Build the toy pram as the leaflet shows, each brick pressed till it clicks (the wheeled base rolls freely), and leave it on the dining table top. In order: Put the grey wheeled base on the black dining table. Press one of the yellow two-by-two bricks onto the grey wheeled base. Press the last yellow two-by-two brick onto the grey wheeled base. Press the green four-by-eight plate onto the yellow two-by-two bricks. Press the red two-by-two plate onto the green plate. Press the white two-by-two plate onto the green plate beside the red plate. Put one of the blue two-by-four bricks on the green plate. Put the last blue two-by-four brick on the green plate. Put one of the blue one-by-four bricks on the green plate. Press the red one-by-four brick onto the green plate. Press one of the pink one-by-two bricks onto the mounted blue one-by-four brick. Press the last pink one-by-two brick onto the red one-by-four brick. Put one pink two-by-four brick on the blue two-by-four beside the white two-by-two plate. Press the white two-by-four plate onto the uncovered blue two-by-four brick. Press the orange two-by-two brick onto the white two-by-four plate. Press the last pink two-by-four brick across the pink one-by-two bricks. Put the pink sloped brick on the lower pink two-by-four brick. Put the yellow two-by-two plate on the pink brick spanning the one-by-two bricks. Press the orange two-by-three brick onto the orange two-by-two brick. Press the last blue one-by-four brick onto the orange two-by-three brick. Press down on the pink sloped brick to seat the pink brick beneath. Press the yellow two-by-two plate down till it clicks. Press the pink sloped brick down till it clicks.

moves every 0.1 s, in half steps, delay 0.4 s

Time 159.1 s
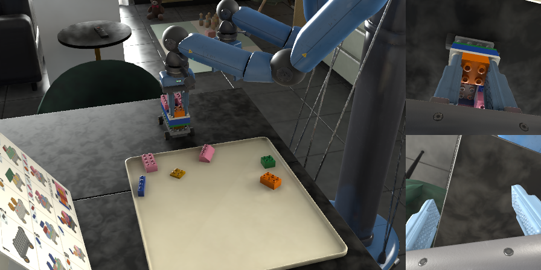C532 R518678633499600500570501428094e593640614 L479676561500600500404500473030e553626533

hold
hold
hold
L500480500
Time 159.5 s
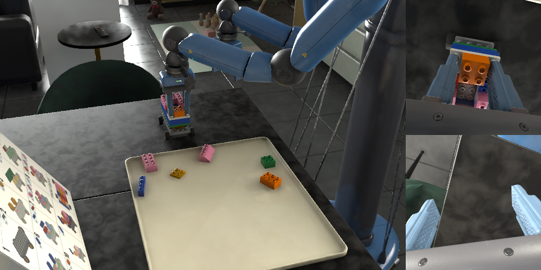C532 R518678633499600500570501428094e593640614 L479676561500600500404500473040e553626533

L500458500
L497444495500502500500
L494444485500508500526
L482476458500532500500
L469512435499558497500
L468530431499572497500
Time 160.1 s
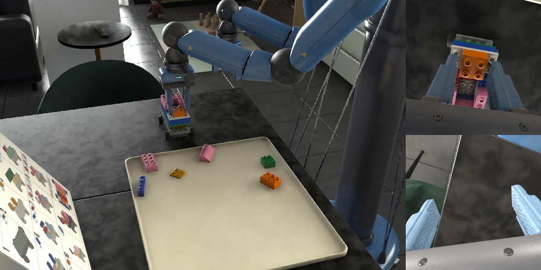C532 R518678633499600500570501428094e593640614 L479671561499600500404500473040e553626533

L472532438500574500500
L474532445499576502500
L475530448499576502500
L476530446499576502500
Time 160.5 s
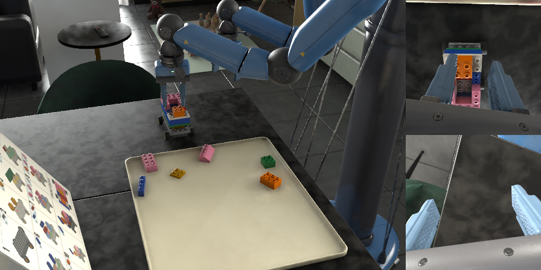C532 R518678633499600500570501428094e593640614 L475666553500600500400500497049e549624530

L474532445500574500500
L473534443500572500500
L473534441499566502500
L480526453499548502500
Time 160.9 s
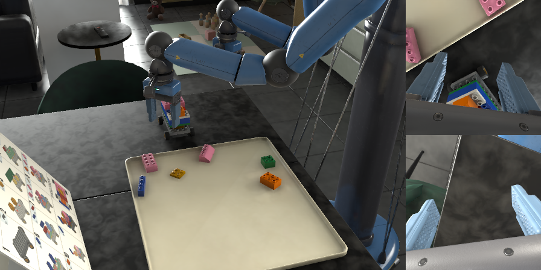C532 R518678633499600500570501428094e593640614 L469673540500600500414500551066e547623525

L485518468500528500500
L493508483500512500500
hold
hold
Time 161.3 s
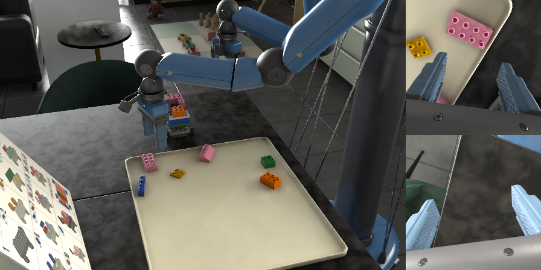C532 R518678633499600500570501428094e594640614 L463681527500600500452500588066e542620520

hold
hold
L494518500499506502500
L490536499499510502500
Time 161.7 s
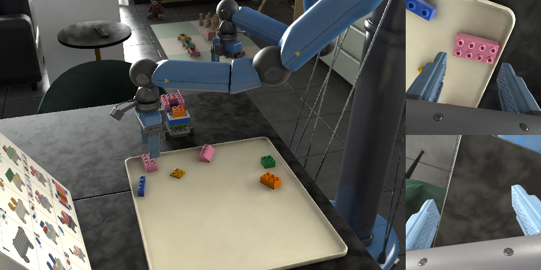C532 R518678633499600500570501428094e594640614 L461683523500600500464500593066e540619518

L490538499500508500500
L492528497500504500460
L498518499500502500460
L500508500500500500460
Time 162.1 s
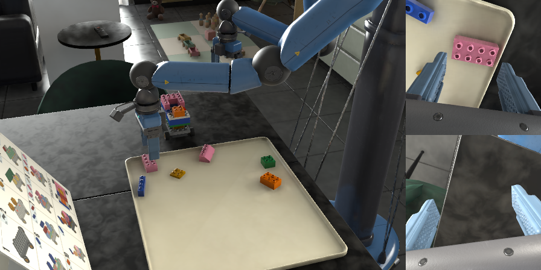C532 R518678633499600500570501428094e593640614 L460686523500600500467500594066e540618518

L500502500499500502460
L500500500500500500490
L500502500500500500490
L500502500500500500490
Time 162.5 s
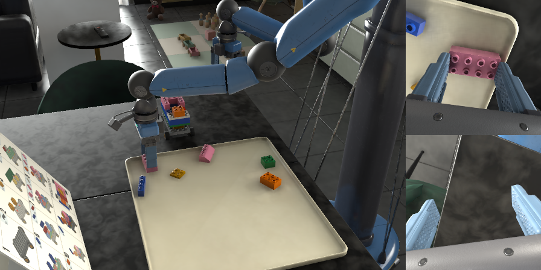C532 R518678633499600500570501428094e593640614 L459692523500600500469500595057e537615518

hold
hold
hold
hold
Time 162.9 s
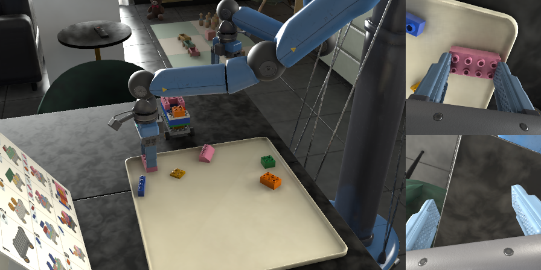C532 R518678633499600500570501428094e594640614 L459692523500600500469500595056e537615518

hold
L502484501
L503466505500498500500
L504450520500486500500
L511444537500472500500
L519442559500452500500
L522442575501436498500
L523444577501428498500
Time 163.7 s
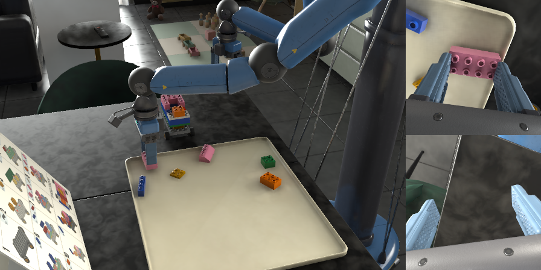C532 R518678633499600500570501428094e593640614 L459688523500600500469500595056e538617518

L522446575501424498500
L520450572501422498500
L518450573500420500500
L519446576502422501500
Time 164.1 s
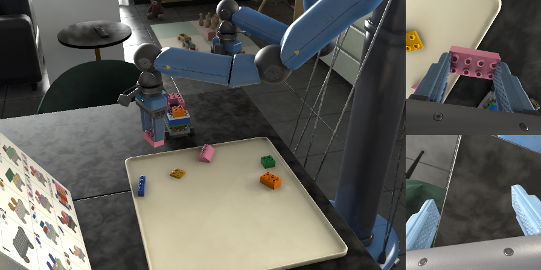C532 R518678633499600500570501428094e593640614 L463676535500600500439500579056e542619523

L522444579502424501500
L524442586503428503500
L525450590504438506500
L522492575502462501500
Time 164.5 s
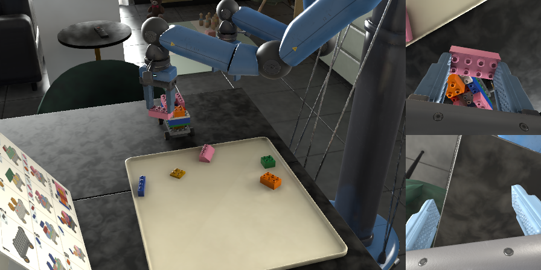C532 R518678633499600500570501428094e593640614 L467664551500600500405500532056e543619531

L515540549499486496500
L507560523500498494500
L502558507
L500542500500500500500
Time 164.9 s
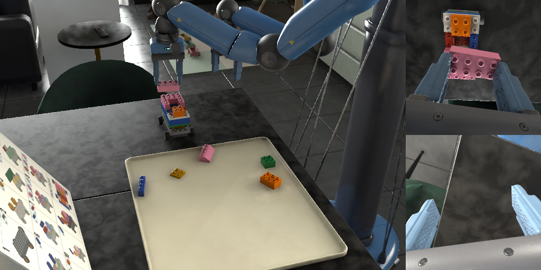C532 R518678633499600500570501428094e593640614 L472652570497600501402497480056e544618539

L503526499
L502512501
hold
hold
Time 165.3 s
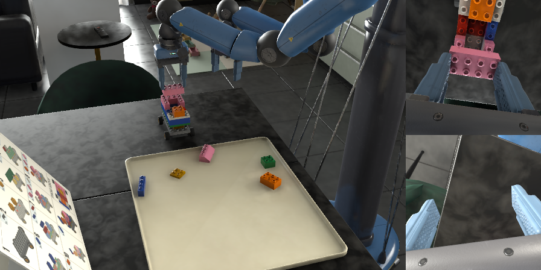C532 R518678633499600500570501428094e594640614 L474663577500600501404500474056e545617542

hold
L501502498
L501504498
L500506500
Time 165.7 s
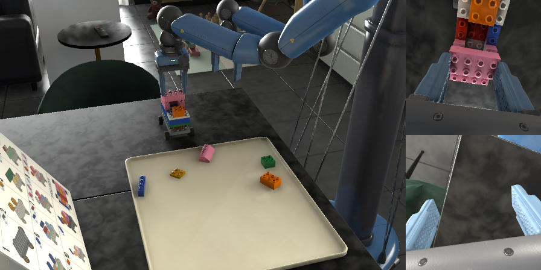C532 R518678633499600500570501428094e594640614 L475666577500600500404500474056e546618542

L500508500
L501510498
L503514499
L503520497
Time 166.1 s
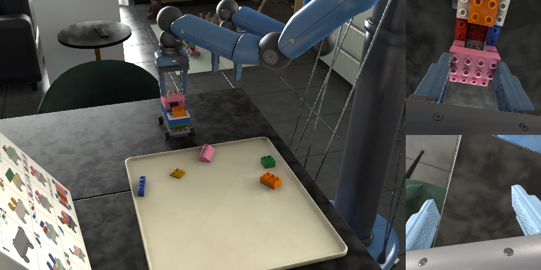C532 R518678633499600500570501428094e593640614 L474667577500600500404500474056e546618542

L505524497
hold
hold
L503510499
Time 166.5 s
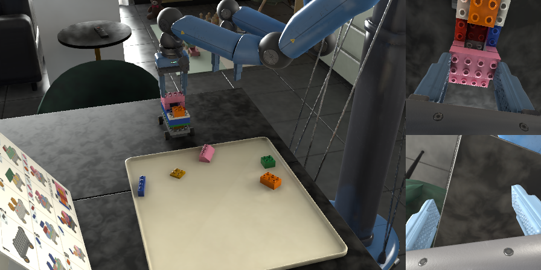C532 R518678633499600500570501428094e594640614 L474668577499600501404499474056e546618542

L501504498
L500502500
hold
hold
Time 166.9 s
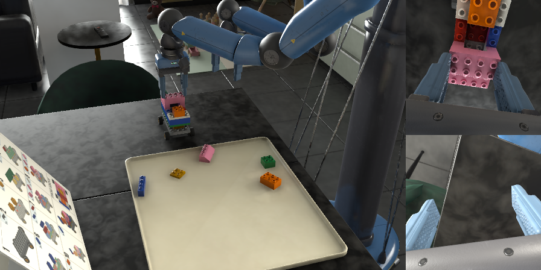C532 R518678633499600500570501428094e594640614 L475669577499600500404499474056e546618541

hold
L501502498501500498510
L501502498501500498509
hold
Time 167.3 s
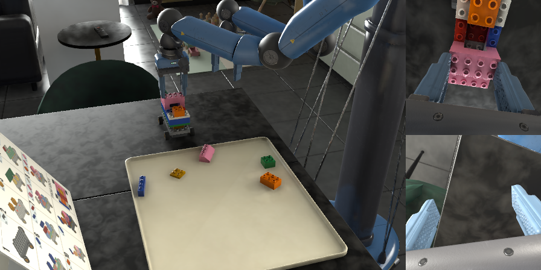C532 R518678633499600500570501428094e593640614 L474669577499600500404500474056e546618542

hold
L500500500
hold
hold
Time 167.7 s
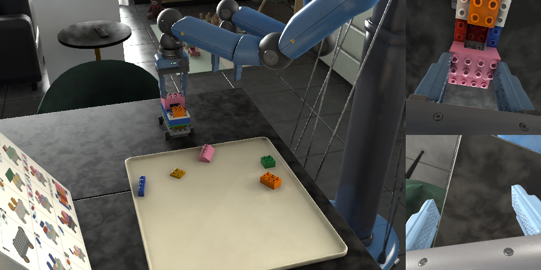C532 R518678633499600500570501428094e593640614 L474669576500600501404500474058e546618541

hold
L500490500
L501480498
L504460493500498500500
L513452481498492499500
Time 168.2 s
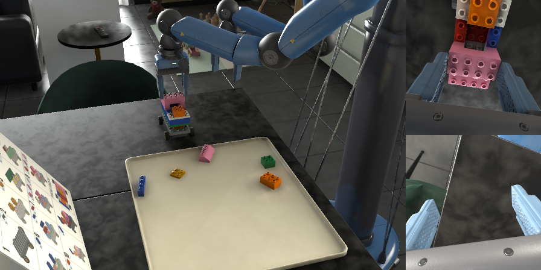C532 R518678633499600500570501428094e593640614 L474669576500600501404500474065e546618541

L529484451498474499500
L547528421500454500500
L553550408500436500500
L554554408500426500500
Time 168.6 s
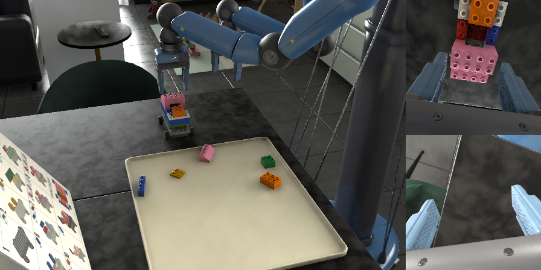C532 R518678633499600500570501428094e593640614 L475662575500600501404500472065e546618541

L553554410500422500500
L554552413501424498500
L550548420501436498500
L542544430498450499500
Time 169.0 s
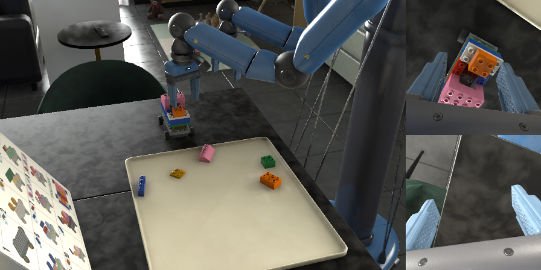C532 R518678633499600500570501428094e593640614 L485668559500600500421500438065e556628533

L530532447498468499500
L520520465500482500500
L509510484500492500500
hold
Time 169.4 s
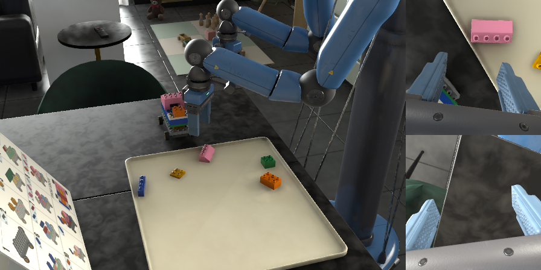C532 R518678633499600500570501428094e593640614 L496679540500600501463501407065e570636522

hold
L500498500
L501502498
L503518499
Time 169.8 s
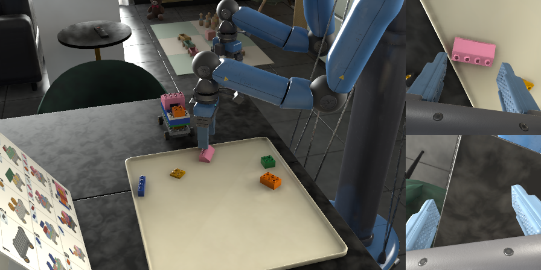C532 R518678633499600500570501428094e593640614 L500683534500600501475501403065e577639519

L502536501498502499500
L502538501
L502530501500500500460
L502518501500500500460
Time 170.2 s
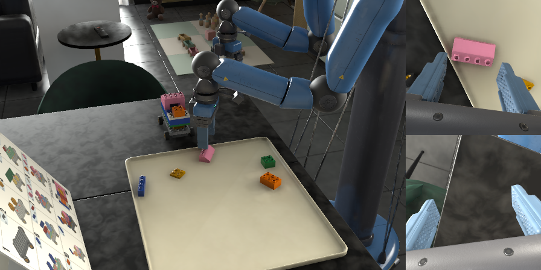C532 R518678633499600500570501428094e594640614 L500684534500600500475500403065e577639519

L500508500500500500460
hold
L501500498500500500490
L501500498500500500490
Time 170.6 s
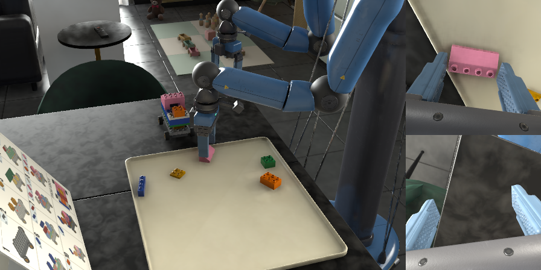C532 R518678633499600500570501428094e594640614 L500691534501600500474500403065e578639519

L500500500500500500490
hold
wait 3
L500484500
L500464500
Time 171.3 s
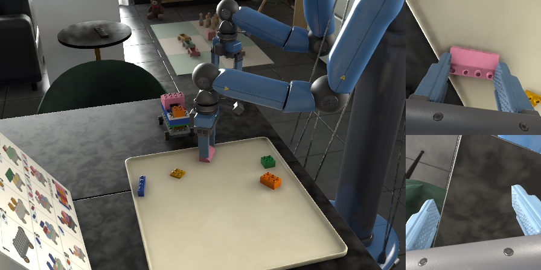C532 R518678633499600500570501428094e593640614 L500692534500600499474500403056e578639519

L500442500501500504500
L497428503501496509500
L490418518503476509500
L480416534506454508500
L472436548508436507500
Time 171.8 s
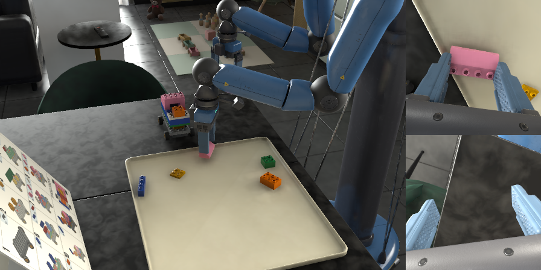C532 R518678633499600500570501428094e593640614 L500686534500600500474500403056e578639519

L467458556509426505500
L466472558510422501500
L469478557511422499500
L472482554509422497500
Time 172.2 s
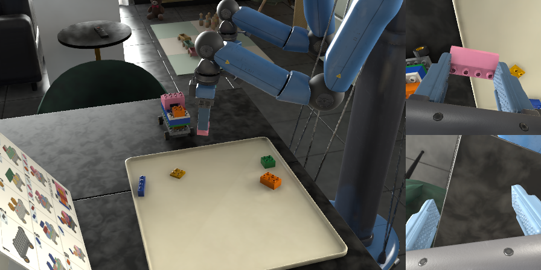C532 R518678633499600500570501428094e593640614 L497669539492600502498501400056e575638520

L472482552509422497500
L472480552508422496500
L474480554508422494500
L471480556506422494500
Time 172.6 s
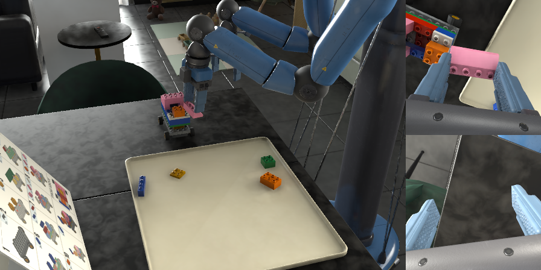C532 R518678633499600500570501428094e594640614 L490663551490599503554508416056e567635526

L471480556504422493500
L469478563501420490500
L465480568499424489500
L462496572498444493500
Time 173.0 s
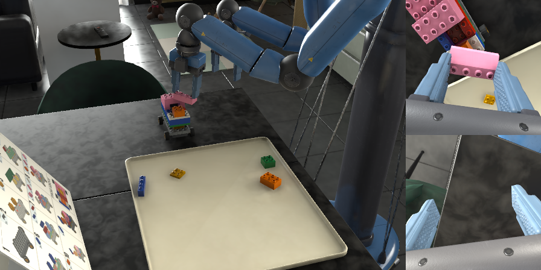C532 R518678633499600500570501428094e594640614 L484659563493600503592508461056e558630532

L465518567499466496500
L477538543501484498500
L490550518
L499544504
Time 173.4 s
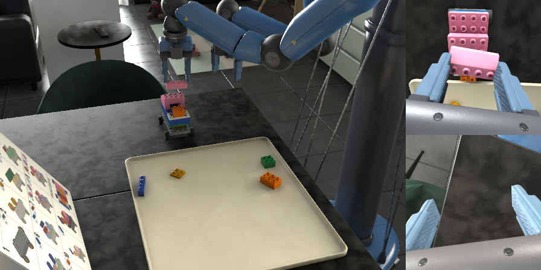C532 R518678633499600500570501428094e594640614 L476655577499600500599501516056e547619541

L501526498
L501512498
hold
hold
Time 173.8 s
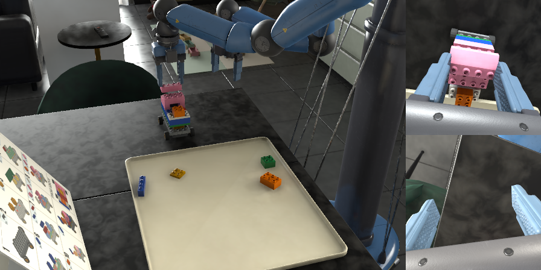C532 R518678633499600500570501428094e594640614 L472664585501600500596499527056e542612547

hold
hold
L501502496
L502504494
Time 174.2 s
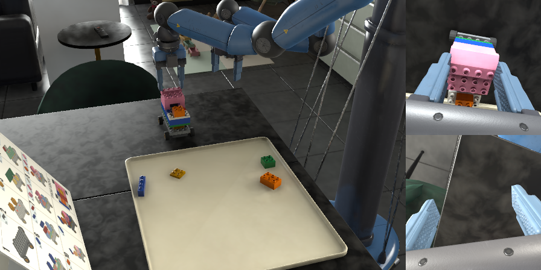C532 R518678633499600500570501428094e594640614 L472666585500600500596500527056e542612547

L501504496
L501504496
L501504498
L500506500
L503512499
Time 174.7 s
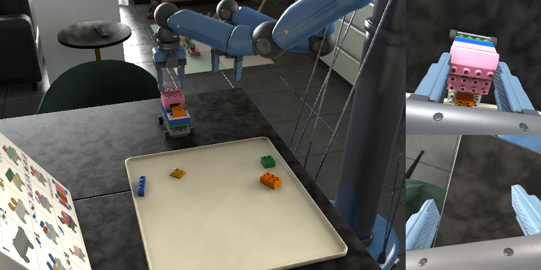C532 R518678633499600500570501428094e593640614 L472667585500600500596500527056e542613546

L503520497
L506530496
L508536496
hold
